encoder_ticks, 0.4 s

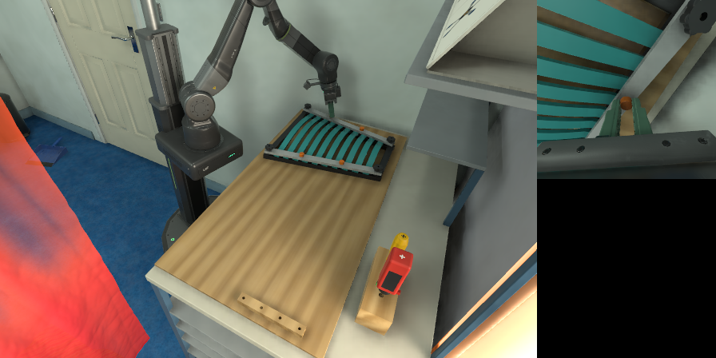R joints -68 41 87 -9 39 31, 349 479 67, 17 16 -97, -68 73 0, 15. Torso joints 484. Base. Camera 1010 -538 745, -53 52 -67, 69 72 1
1277,2517,3041,1944,2496,2401,15,484,0,0,2048

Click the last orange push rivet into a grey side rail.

1277,2527,3044,1942,2483,2405,0,484,0,0,2048
